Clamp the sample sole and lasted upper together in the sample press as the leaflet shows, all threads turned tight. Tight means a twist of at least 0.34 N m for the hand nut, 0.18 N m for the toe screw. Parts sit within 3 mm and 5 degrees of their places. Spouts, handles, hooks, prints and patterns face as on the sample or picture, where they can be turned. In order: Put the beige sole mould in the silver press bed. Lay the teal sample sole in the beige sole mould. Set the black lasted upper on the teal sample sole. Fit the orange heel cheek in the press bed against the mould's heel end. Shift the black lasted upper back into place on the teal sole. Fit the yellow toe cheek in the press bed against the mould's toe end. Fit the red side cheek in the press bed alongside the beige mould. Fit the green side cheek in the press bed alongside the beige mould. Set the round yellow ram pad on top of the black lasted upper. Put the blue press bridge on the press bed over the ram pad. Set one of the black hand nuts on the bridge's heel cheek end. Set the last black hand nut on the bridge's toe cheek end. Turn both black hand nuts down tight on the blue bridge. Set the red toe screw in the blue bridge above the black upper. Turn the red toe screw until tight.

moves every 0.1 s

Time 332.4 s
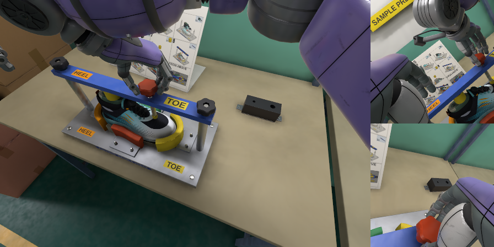C554 R475569326500600501593500538037t512521624i522573626m504573625r487567622e523513302 L419547304519594528446534423055t515488625i521418626m504418625r487418622e373539209 E500554

Rt508543482i498474491
hold
hold
Rt504523494i499486497m500493498
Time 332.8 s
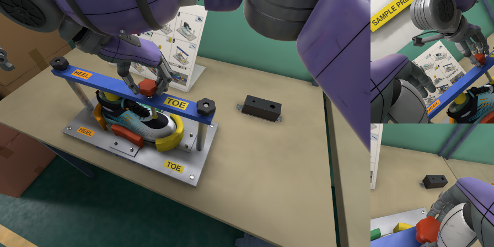C554 R475569326500600501594500534037t513521624i522573626m504573626r487567622e522512302 L419546304519594528446534423055t515488625i521418626m504418625r487418622e373539209 E500554

Rt499500500i501500500m501500500
R501500500t499499500i500501500m500501500r500501500
R501500500t500499500i500502500m500502500r500502500
Ri500502500m500503500r500503500
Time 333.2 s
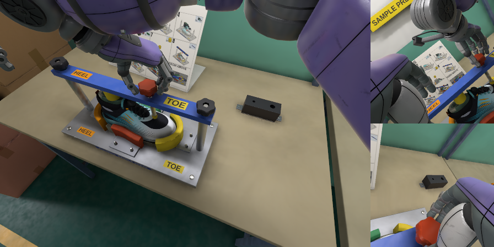C554 R475569326500600501594500534042t512517625i522575626m504574626r487568622e522512302 L419546304519594528446534423055t515488625i521418626m504418625r487418622e373539209 E500554

Rt500499499i500503500m500503500r500504500
Rt501493500i500507500m500508500r500511500
Rt502494500i500505500m500505500r500510500
Rt502497500i499502500m500502500
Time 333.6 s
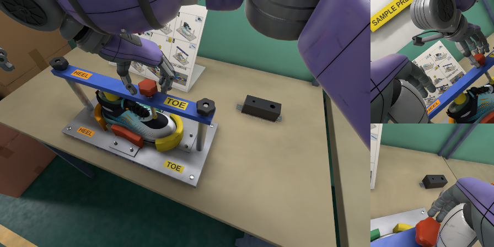C554 R475569326500600500594500534054t513512624i522581626m504581626r487578622e522512302 L419546304519594528446534423055t515488625i521418626m504418625r487418622e373539209 E500554

Rt501501500
R500500500500493500500t501502500
R500500500500481500500
R500500500500466500500
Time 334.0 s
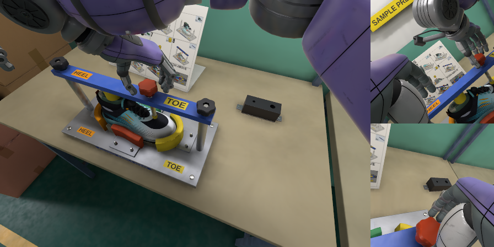C554 R475569326500600500589500545052t515513624i521580626m504580626r487580622e524512302 L419547304519594528446534423055t515488625i521418626m504418625r487418622e373539209 E500554

R500500500500455500500t500501500
R500500500500449500500
R500500500500447500500
R500500500500446500500
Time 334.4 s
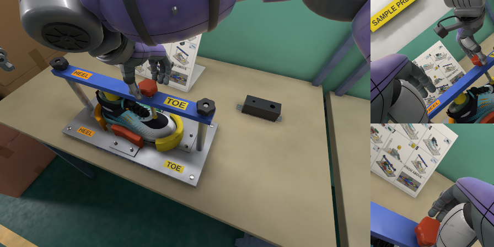C554 R475569327500600500541500591052t515513624i521580626m504580626r487580622e539509304 L419546304519594528446534423055t515488625i521418626m504418625r487418622e373539209 E500554

R500499500500446500500
R501500500500445500500
R501500500499446500500
R501500500499447500500
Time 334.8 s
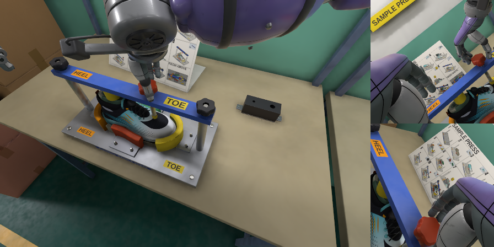C554 R475569326501600500466500594052t515513624i521580626m504580626r487580622e558512303 L419546304519594528446534423055t515488625i521418626m504418625r487418622e373539209 E500554

R500500500499447500500e536513494
R500500501500450501500
R500501501499451501500
R500501501499452500500
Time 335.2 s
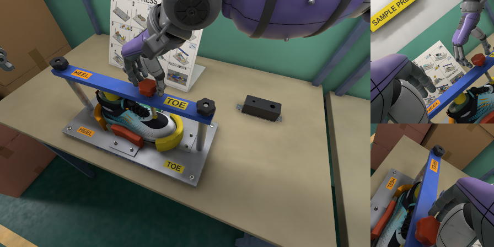C554 R475569326501600501412500547052t515513624i521580626m504580626r487580622e570518302 L419546304519594528446534423055t515488625i521418626m504418625r487418622e373539209 E500554

R500500501499454500500
R499500501500453500500e484533508
R500500501500457501500
R500501500500462500500
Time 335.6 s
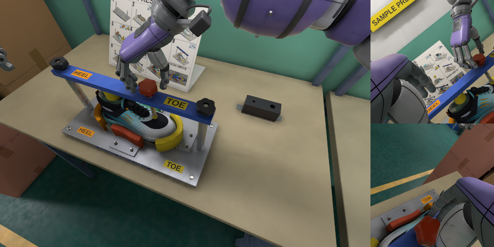C554 R475569326500600500401500486052t515513624i521580626m504580626r487580622e566529304 L419546304519594528446534423055t515488625i521418626m504418625r487418622e373539209 E500554

R500500500500476500500
hold
hold
hold
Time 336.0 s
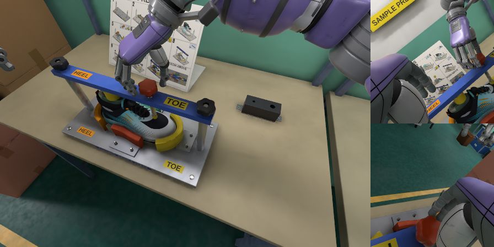C554 R475569326500600500406500465052t515513624i521580626m504580626r487580622e561531305 L419546304519594528446534423055t515488625i521418626m504418625r487418622e373539209 E500554

hold
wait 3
Rt500504500i500495499m500495499r500495500
R500500501500502500500t500510500i500489499m500489499r500490500
R500500501500512500500t500512500i500488500m500488500r500488500
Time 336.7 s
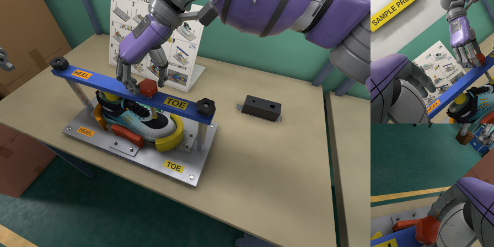C554 R475569326500600500405500468041t515519625i521575625m504574625r487573622e561531305 L419546304519594528446534423055t515488625i521418626m504418625r487418622e373539209 E500554

R500500500500525500500t500511500i500501500m500489500r500493500
R501501500501538500500t501508498i500496499m500499499r500499500e524483493
R501501501500546500500t502525493i499487496m500495497
R501501500500548500500t504538485i499477493m501490495
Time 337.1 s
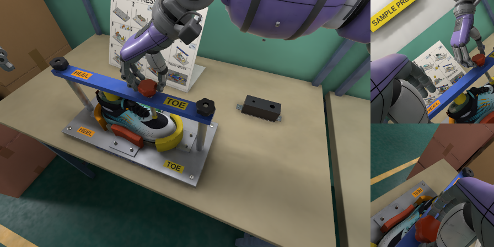C554 R475570327501600500402501521038t516521624i521575625m504573625r487569622e569525303 L419547304519594528446534423055t515488625i521418626m504418625r487418622e373539209 E500554

R500500500500548500500t504540484i499475493m501487496e503486498
R500500500500549501500t504541483i499473492m501485495r500498500
R499500501500553501500
R499500501500554500500
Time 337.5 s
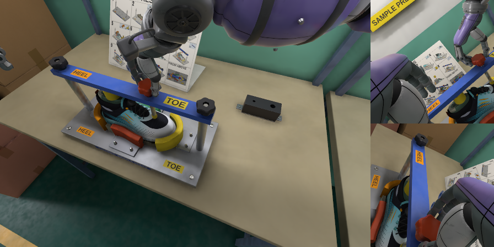C554 R475569326500600500439500580037t515522624i522575625m504573625r487568622e567519303 L419546304519594528446534423055t515488625i521418626m504418625r487418622e373538209 E500554

R499500501500555500500
R499500501501554500500e456491507
R499500502501554500500e451488504
R499500502500555500500e447484500
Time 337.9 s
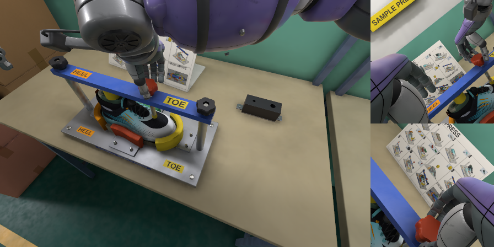C554 R475569326500600500510500600037t515521624i522574625m504573625r487568622e551516306 L419546304519594528446534423055t515488625i521418626m504418625r487418622e373539209 E500554

R500500502500556500500e446476494 Le500496497
R500500502500556499500
R500499502500556499500
R501499502500551500500e463509496
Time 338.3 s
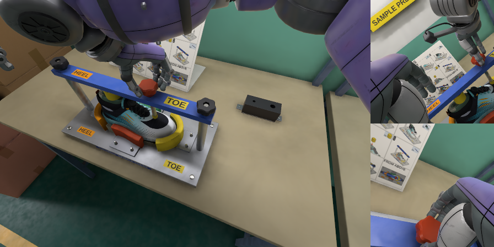C554 R475569326500600500577500564037t513521624i522573625m504572625r487568622e531512304 L419546304519594528446534423055t515488625i521418626m504418625r487418622e373538209 E500554

R501499501500543500500e470502494 Le500503501
R501499501500529499500e481498494
R501499501500515499500t508543483i499475493m500486496
hold
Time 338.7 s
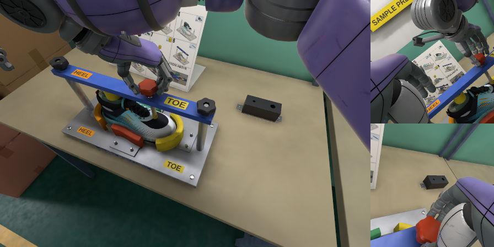C554 R475569326500600501594499535037t513521624i522573625m504573625r487568622e523513302 L419546304519594528446534423055t515488625i521418626m504418625r487418622e373539209 E500554

hold
hold
Rt504523494i498487497m500493498
Rt499500500i499500500m501500500
Rt500499500i500501500m500501500r500501500
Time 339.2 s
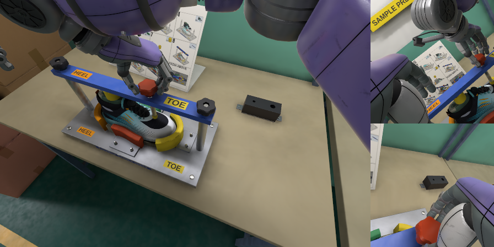C554 R475569326501600501594499535040t512518624i522574626m504573626r487568622e522513302 L419546304519594528446534423055t515488625i521418626m504418625r487418622e373539209 E500554

R501500501t500499500i501502500m500502500r500502500
Rt501500500i501502500m500503500r500503500
Rt501500500i500503500m500503500r500504500
Rt502494500i500507500m500507500r500511500
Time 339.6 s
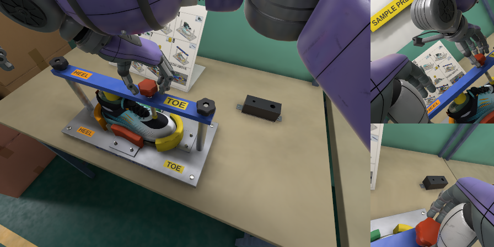C554 R475569327501600501594499535046t512516624i522577626m504576626r487572622e522513302 L419546304519594528446534423055t515488625i521418626m504418625r487418622e373539209 E500554

Rt503494500i499505500m500505500
Rt503497500i499502500m500503500
Rt501501500
R499500500500493500500
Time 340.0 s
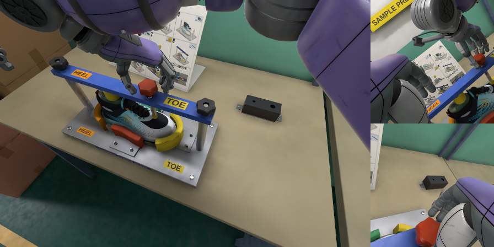C554 R475569327501600500594499535053t515512624i521580626m504580626r487580622e522513302 L419546304519594528446534423055t515488625i521418626m504418625r487418622e373539209 E500554

R499500500500481500500t500502500
R500500500500467500500e520487502
R501500500499456500500
R501499500499449500500e540493505
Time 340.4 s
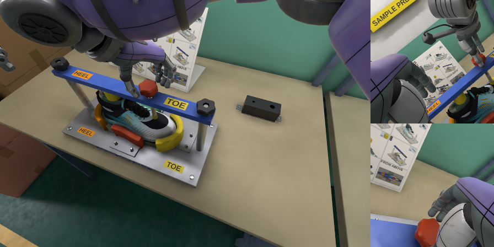C554 R475570327501600500565499576052t515513624i521580626m504580626r487580622e530509303 L419547304519594528446534423055t515488625i521418626m504418625r487418622e373539209 E500554

R500500499499447500500
R500500500500446500500
R500499500500447500500
R501500500500446500500
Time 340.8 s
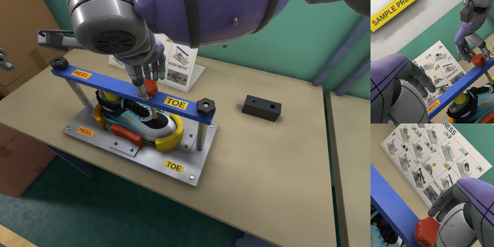C554 R475569326501600500495500600052t515513624i521580626m504580626r487580622e548509304 L419546304519594528446534423055t515488625i521418626m504418625r487418622e373539209 E500554

R501500500499446501500
R500500500499447501500e544513495
R500501500499447500500
R500500501500447500500
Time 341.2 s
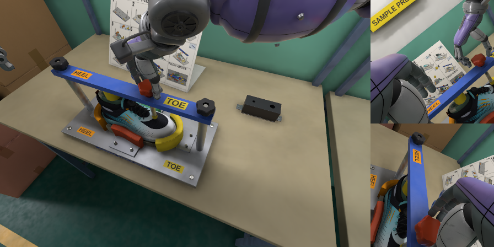C554 R475569326501600501428501569052t515513624i521580626m504580626r487580622e566514302 L419546304519594528446534423055t515488625i521418626m504418625r487418622e373539209 E500554

R500500501499450501500
R500500502499452501500
R500500502499454500500e495528505
R500500501500454500500
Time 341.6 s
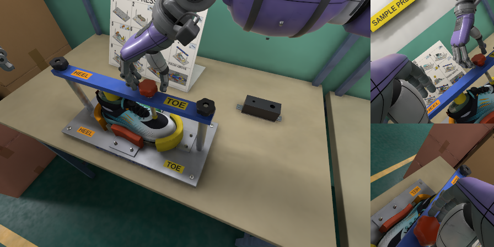C554 R475569327501600500400501509052t515513624i521580626m504580626r487580622e569523303 L419546304519594528446534423055t515488625i521418626m504418625r487418622e373539209 E500554

R500501500500458500500
R499501500500464500500
R499500500500477500500
hold
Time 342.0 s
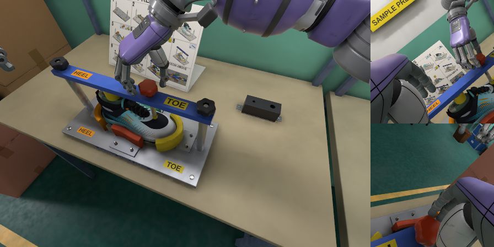C554 R475569327500600500405500468052t515513624i521580626m504580626r487580622e562530305 L419547304519594528446534423055t515488625i521418626m504418625r487418622e373539209 E500554

R501500500
hold
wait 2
Rt500505500i500495500m500494500r500495500
R500500500499502500500t500511500i500489500m500489500r500489500
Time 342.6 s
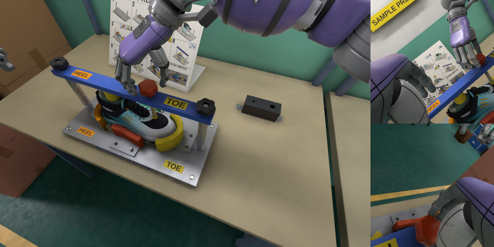C554 R475569327500600500405500468050t515514624i521579626m504579626r487579622e562530305 L419547304519594528446534423055t515488625i521418626m504418625r487418622e373539209 E500554

R500500500499513500500t500512500i500488500m500487500r500488500
R500500500500526500500t500511500i499500500m500492500r500490500
R501500500501538500500t502515497i499491498m500496498r500497500
R501501500500544500500t503531490i499482495m501492496
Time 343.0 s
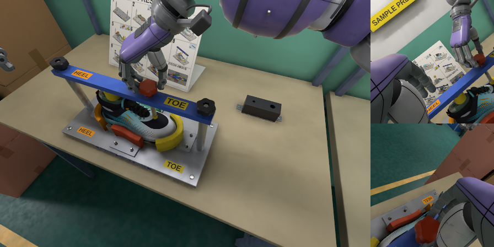C554 R475569327501600500400501499039t515520625i521575626m504573627r487567622e567528304 L419547304519594528446534423055t515488625i521418626m504418625r487418622e373539209 E500554

R500501500500548500500t505542482i499473491m501487494
R500500500500547500500i499473492e502485498
R499500500500549500500t505542482i499471491m500484495r501498500
R499500500500551501500
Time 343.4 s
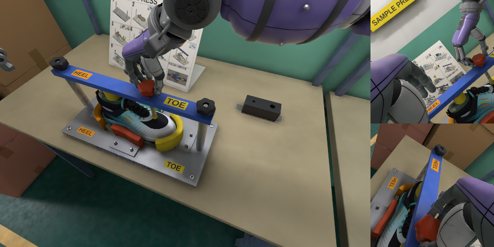C554 R475570326501600500421501561037t515522624i522575625m504573625r487567622e569521303 L419546304519594528446534423055t515488625i521418626m504418625r487418622e373539209 E500554

R499500500500554500500r500498500
R499500501500554500500
R499500501500555500500e454490507
R499500501500556500500e450487504
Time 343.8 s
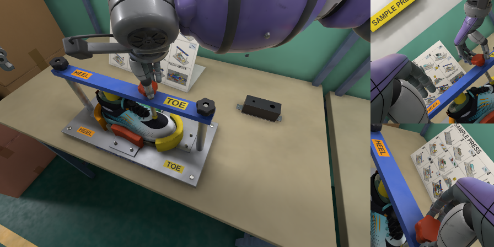C554 R475569326499600499483501599037t514521624i522574625m503572625r487565622e555517305 L419546304519594528446534423055t515488625i521418626m504418625r487418622e373539209 E500554

R499499501500555499500e447484500
R500499501500554498500e447479495 Le500496498
R500500501500555499500e449486493
R500499501500555499500t508543482i498473492m501486495
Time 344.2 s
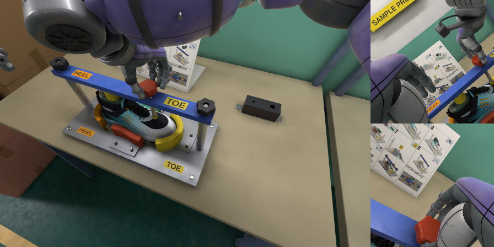C554 R475570326500600500556500583037t513521624i522573625m503572625r487565622e535511304 L419547304519594528446534423055t515488625i521418626m504418625r487418622e373538209 E500554

R500499501500551499500
R500499501500542499500e472506495
R501499501500529500500e481498494 Le500499499
R501499501500514500500
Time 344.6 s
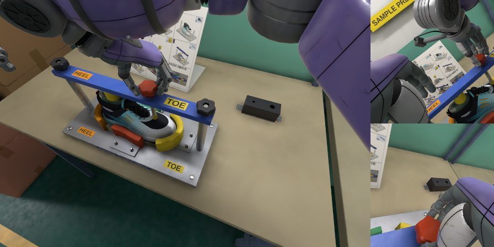C554 R475570326500600500592500538037t513521624i522573626m503572625r487565622e523513302 L419547304519594528446534423055t515488625i521418626m504418625r487418622e373538209 E500554

hold
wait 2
Rt504524494i499486497m501493498
Rt500499500i500499500m500499500
Ri500501500m500501500r500501500
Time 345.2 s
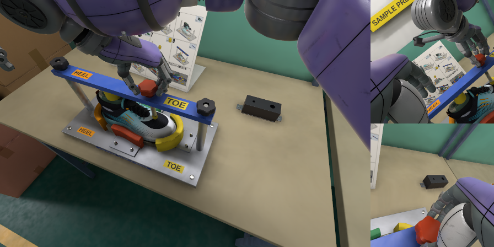C554 R475570326500600501594500535039t513519624i521574626m503572626r487565622e522512302 L419546304519594528446534423055t515488625i521418626m504418625r487418622e373538209 E500554

Rt500499500i500502500m500502500r500502500
Rt501500500i500503500m500503500r500503500
Rt501500500i500503500m500503500r500504500
Rt502494500i500507500m500507500r500512500
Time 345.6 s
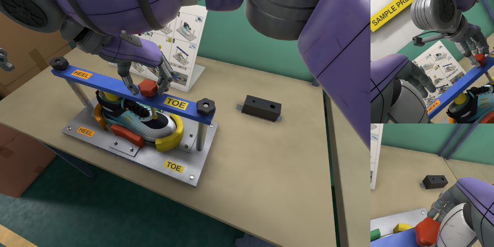C554 R475569326500600500594500535044t513516624i521577626m503575626r487568622e522512302 L419546304519594528446534423055t515488625i521418626m504418625r487418622e373538209 E500554

Ri500505500m500505500r500512500
Rt502496500i500502500
Rt501501500
R500501500500493500500m501500500
